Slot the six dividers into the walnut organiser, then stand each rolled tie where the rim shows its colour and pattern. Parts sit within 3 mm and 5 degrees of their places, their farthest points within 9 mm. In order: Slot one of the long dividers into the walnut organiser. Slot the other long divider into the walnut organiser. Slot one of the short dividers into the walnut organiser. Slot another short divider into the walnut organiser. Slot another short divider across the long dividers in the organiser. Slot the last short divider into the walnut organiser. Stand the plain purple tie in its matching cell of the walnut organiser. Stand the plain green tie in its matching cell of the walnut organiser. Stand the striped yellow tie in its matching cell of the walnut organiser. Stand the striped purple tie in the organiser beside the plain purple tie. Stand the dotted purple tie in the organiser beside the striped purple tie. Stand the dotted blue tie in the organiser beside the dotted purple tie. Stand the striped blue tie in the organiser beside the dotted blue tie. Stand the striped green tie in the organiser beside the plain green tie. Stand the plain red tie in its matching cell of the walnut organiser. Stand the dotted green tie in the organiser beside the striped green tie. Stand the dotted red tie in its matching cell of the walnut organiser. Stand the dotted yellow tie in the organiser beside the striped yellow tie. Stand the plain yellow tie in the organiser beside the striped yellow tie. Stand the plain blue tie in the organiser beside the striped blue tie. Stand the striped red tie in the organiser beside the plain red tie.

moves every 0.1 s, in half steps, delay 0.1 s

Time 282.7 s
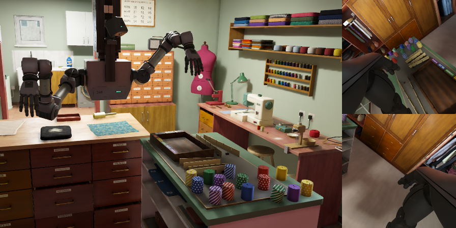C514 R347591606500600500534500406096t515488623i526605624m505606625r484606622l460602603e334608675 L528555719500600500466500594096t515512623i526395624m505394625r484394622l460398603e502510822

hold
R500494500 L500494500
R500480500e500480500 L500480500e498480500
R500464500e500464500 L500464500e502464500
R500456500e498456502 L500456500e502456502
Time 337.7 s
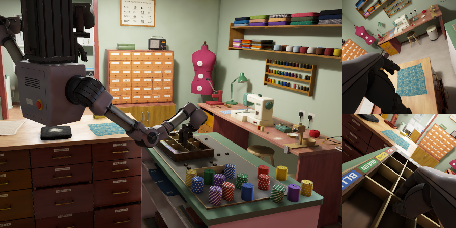C514 R521652675492600504457493590003t515538624i521556626m505556625r488543555l472540551e474619606 L356544749500600500436500423096t515512623i526395624m505394625r484394622l460398603e280500674

Rt500494500i501506499m500506500r500499505l500499504
Ri500501500m500501500r500499506l500499505
R500494500t500498500i500499500m500499500r500499505l500499504
R500472500r500499505l500499504
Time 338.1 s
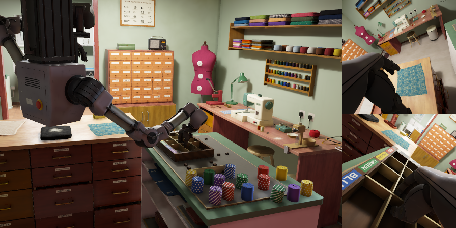C514 R521652675492600504457493590018t515531624i522564625m505564625r488541561l473539555e474619606 L356544749500600500436500423096t515512623i526395624m505394625r484394622l460398603e280500674

R502448496m500501500
R510434473
R520436446
R531458419500500498500
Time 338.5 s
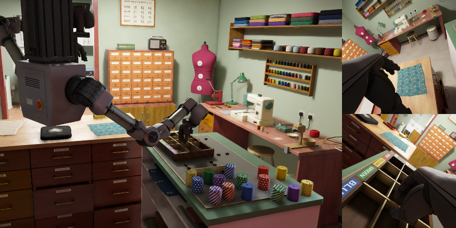C514 R521643673492600504457493590019t515530624i522564625m505564625r489540566l473538559e476618605 L356544749500600500436500423096t515512623i526395624m505394625r484394622l460398603e280500674

R538484404502500498500
R539500396
R539500396
R538500399502502500500
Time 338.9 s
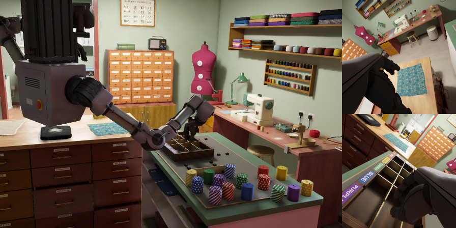C514 R529637654494600505457493590019t515530624i522564625m505564625r489540566l473538559e483617587 L356544749500600500436500423096t515512623i526395624m505394625r484394622l460398603e280500674

R537502397502502498500
R539502396
R541500396
R539500396502500498500
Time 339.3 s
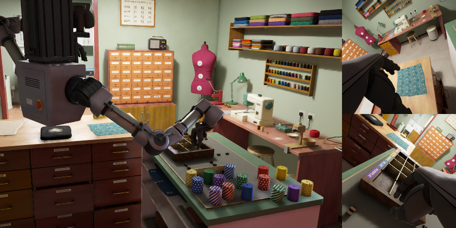C514 R537638633495600506458492590019t515530624i522564625m505564625r489540566l473538559e488612566 L356544749500600500436500423096t515512623i526395624m505394625r484394622l460398603e280500674

R539500396
R539502396
R538504402
R528518421500500498500
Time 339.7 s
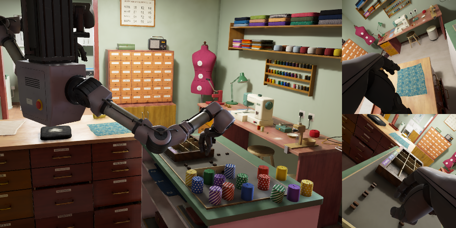C514 R545637611496600507458492590019t515530624i522564625m505564625r489540566l473538559e490602551 L356544749500600500436500423096t515512623i526395624m505394625r484394622l460398603e280500674

R518528448
R508526475
hold
hold
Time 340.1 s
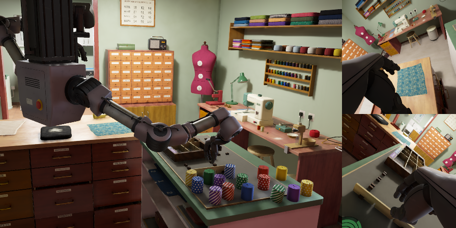C514 R550642599496600507458492590019t515530624i522564625m505564625r489540566l473538559e490599546 L356544749500600500436500423096t515512623i526395624m505394625r484394622l460398603e280500674

hold
R502514502
R502532500500502500500
R500542500
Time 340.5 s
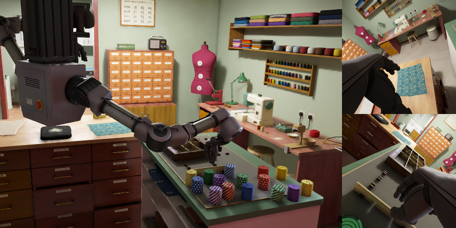C514 R550643599497600507458492590019t515530624i522564625m505564625r489540566l473538559e490600547 L356544749500600500436500423096t515512623i526395624m505394625r484394622l460398603e280500674

R498546500t500501500i500499500m500499500
R500540502t500504500i500496500m500496500
R500532500i500496500
R502520500t500504500i500495500m500496500
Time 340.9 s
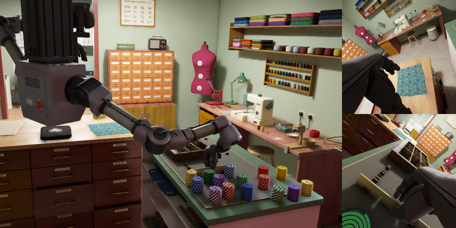C514 R550652599496600507459492591017t515531624i522562625m505563625r489540566l473538559e489603549 L356544749500600500436500423096t515512623i526395624m505394625r484394622l460398603e280500674

Rt500504500i500495500m500495500
Ri500495500
R500500500t500504500i500495500m500495500
Rt500504500i500495500m500495500
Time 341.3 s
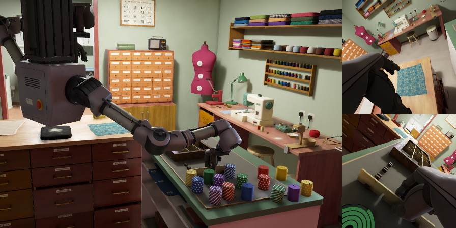C514 R550654599497600507459492591006t515536624i521556625m505557625r489540566l473538559e489605550 L356544749500600500436500423096t515512623i526395624m505394625r484394622l460398603e280500674

Rt500504500m500495500
Rt500501500i500498499m500500499
Rt502513495i499492497m500495497r500500498l500500499
R500496498t503526487i499486493m500489493r500500497l500500497
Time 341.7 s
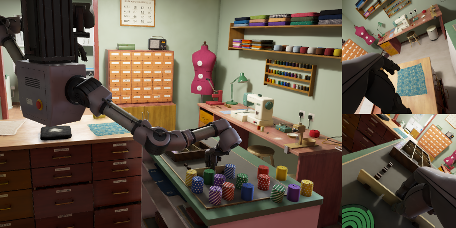C514 R550654599497600507459492591001t515538625i521554626m505553625r489540566l473538559e489605550 L356544749500600500436500423096t515512623i526395624m505394625r484394622l460398603e280500674

R500474500t505534482i498481491m500485491
R500448502t505532483r500500497
R495426516i498480491m500485492r500500497l500500498
R489422535500498500500l500500498
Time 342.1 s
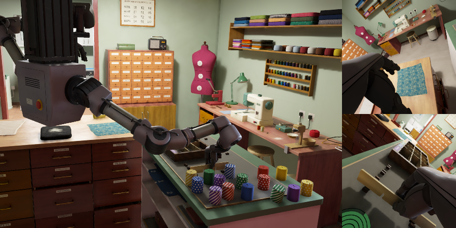C514 R550651599497600507459492591000t515541623i521553625m505553624r489540563l473538557e489602548 L356544749500600500436500423096t515512623i526395624m505394625r484394622l460398603e280500674

R479446564502496502500r500500497l500500498
R473474589502496502500l500501498
R466496601502496502500
R466498603r500501498l500501498
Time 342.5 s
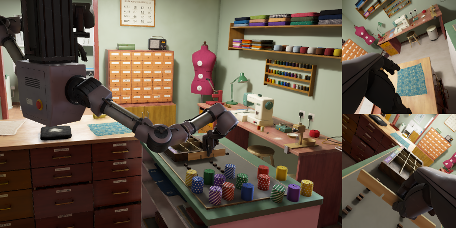C514 R546638611496600508457492590000t515540623i521553626m505552624r489540559l473538554e490603552 L356544749500600500436500423096t515512623i526395624m505394625r484394622l460398603e280500674

R468500603500496500500
R468500603502494500500
R468500601502494500500r500501498l500501499
R466500601
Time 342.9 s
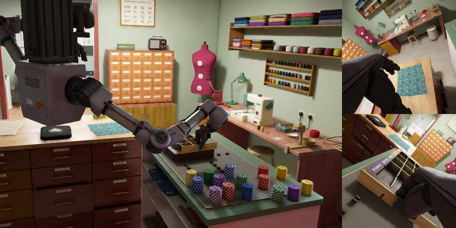C514 R540638630496600508455491589000t515540623i521553626m505552624r488541557l473539552e489611569 L356544749500600500436500423096t515512623i526395624m505394625r484394622l460398603e280499674

R468500599500496502500
R468502597502496502500
R475510580502496500500
R483518556
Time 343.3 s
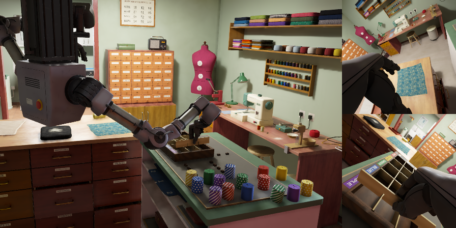C514 R532638654494599509452490587000t515540623i521553626m505552624r488542556l472540551e485614588 L356544749500600500436500423096t515512623i526395624m505394625r484394622l460398603e280499674

R490514529
hold
hold
hold
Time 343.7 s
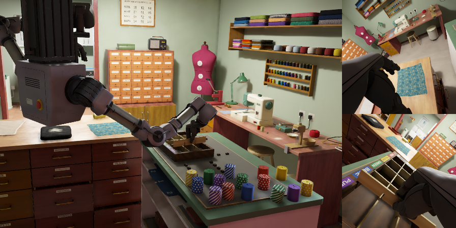C514 R530640661495599509451490586000t515540623i521553626m505552624r488542556l472540551e482615595 L356544749500600500436500423096t515512623i526395624m505394625r484394622l460398603e280500674

R502508500500502504500
R504514500502506506500
R502518500
R500518500500502502500
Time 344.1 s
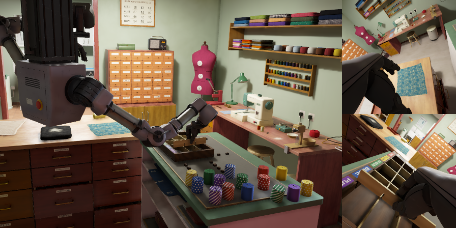C514 R530642661493599510453488587000t515540623i521553626m505552624r488542556l472540551e483615595 L356544749500600500436500423096t515512623i526395624m505394625r484394622l460398603e280500674

R500518502
R500514500
R500510500
hold
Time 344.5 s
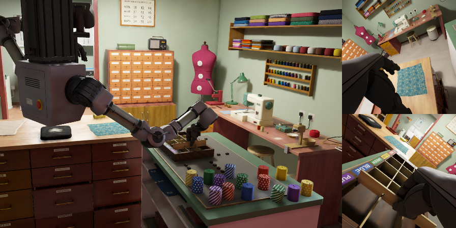C514 R530645662492599510453487588000t515540623i521553626m505552624r488542556l472540551e482616595 L356544749500600500436500423096t515512623i526395624m505394625r484394622l460398603e280500674

hold
hold
R502516500500500502500
R502532500498500504500
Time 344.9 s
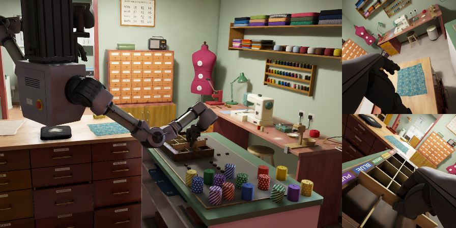C514 R530646662492599510453487588000t515540623i521553626m505552624r488542556l472540551e482616595 L356544749500600500436500423096t515512623i526395624m505394625r484394622l460398603e280500674

R502536500498500504500
R500534500498500504500t503524489i499484493m500490495r500501500
R500522500t501509497i500495498m500496498
R500512500t500499500i500501500m500501500r500499500
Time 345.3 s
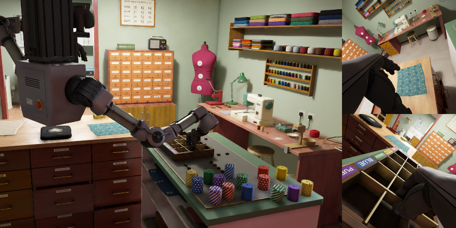C514 R530652662489599509454487588000t515540623i521553626m505552624r488543556l472540551e481616596 L356544749500600500436500423096t515512623i526395624m505394625r484394622l460398603e280500674

Rr500499500
Ri500501500
Rt500499500m500501500
Rt500497500i500503500m500503500
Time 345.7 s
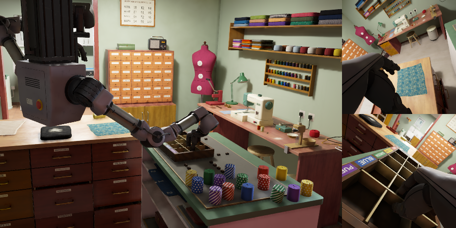C514 R530653662489599509454487588001t515538624i521555626m505554625r488542556l472540551e481616596 L356544749500600500436500423096t515512623i526395624m505394625r484394622l460398603e280500674

Rt500493500i501510500m500508500r500499503l500499502
Rt500492500i501509499m500508500r500499505l500499504
Rt500495501i500505500r500499508l501498505
Rm500502501r500499506l500499505
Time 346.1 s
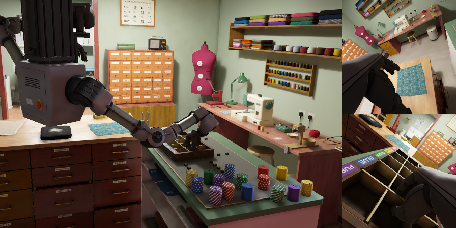C514 R530653662489599509454487588016t515531624i522564625m505562624r489541559l473539554e481616596 L356544749500600500436500423096t515512623i526395624m505394625r484394622l460398603e280500674

R500496500i500499500r500500505l500499504
R500476500
R502452498500502500500
R511432493496512496500r500500501l500500501
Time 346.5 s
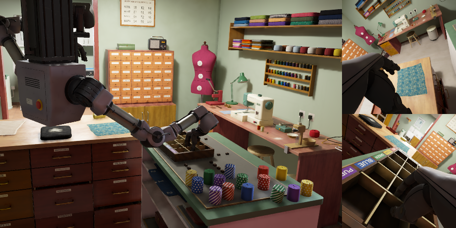C514 R530651662489599509454487588017t515530625i522563625m505563625r489540565l473538559e482616596 L356544749500600500436500423096t515512623i526395624m505394625r484394622l460398603e280500674

R521426484494522495500t500499500i500501500m500501500
R538446471492528495500t500496500i500505500m500505500
R554478455492530495500t500492500i501508500m500508500
R564494448491532493500t500490500i501510500m500511500
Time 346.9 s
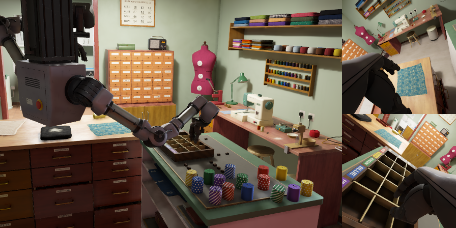C514 R536637657494600506468493594022t515528625i522566625m505565625r489540566l473538560e484614592 L356544749500600500436500423096t515512623i526395624m505394625r484394622l460398603e280500674

R566500448491532493500t500489500i501511500m500511500
R556500455492526495500t500489500i501511500m500511500
R547500464494520495500t500490500i501510500m500509500
R528500480m500506500
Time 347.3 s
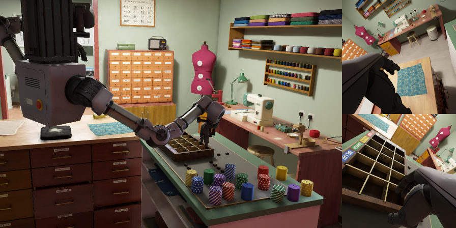C514 R549637647499600501488499599049t515515625i523579625m505579626r489540566l473538560e487611586 L356544749500600500436500423096t515512623i526395624m505394625r484394622l460398603e280500674

R509500493500504498500i500503500
R500500500
hold
R500500500
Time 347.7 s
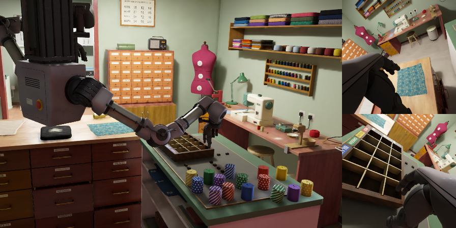C514 R551637645500600500491500600058t515511625i524583625m505583625r489540566l473538560e488611585 L356544749500600500436500423096t515512623i526395624m505394625r484394622l460398603e280500674

hold
B501498499
B503491496
B505480491
B507468486
B509459481
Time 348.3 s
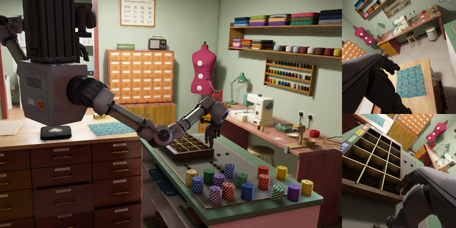C514 R555637641500600500492500600058t515511625i524583625m505583625r489540566l473538560e491611582 L361544747500600500435500424096t515512623i526395624m505394625r484394622l460398603e284500674

B511451478
B513443475
B514437472
B515433470
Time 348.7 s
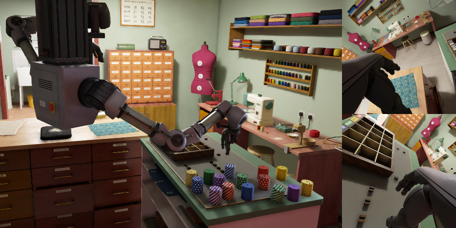C514 R575637620500600500498500600058t515511625i524583625m505583625r489540566l473538560e508611565 L387544738500600500430500428096t515512623i526395624m505394625r484394622l460398603e306500669

B515433470
B515431469
B514434470
B514438472
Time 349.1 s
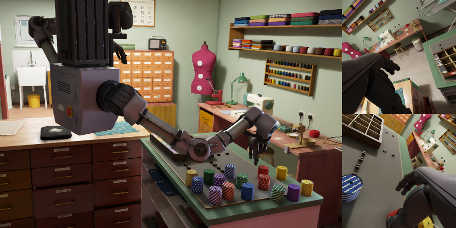C514 R602637588500600500507500600058t515511625i524583625m505583625r489540566l473538560e529611539 L425544722500600500424500435096t515512623i526395624m505394625r484394622l460398603e338499660

B513443474
B512449477
B510458481
B508467485
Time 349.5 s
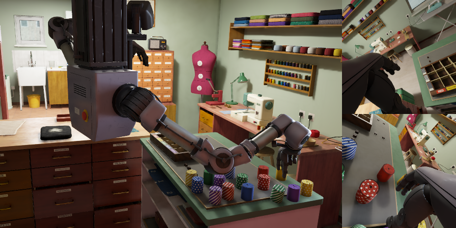C514 R622637558500600500515500599058t515511625i524583625m505583625r489540566l473538560e546610515 L456544705500600500419500441096t515512623i526395624m505394625r484394622l460398603e365499651

B505478490
B502489495
hold
hold
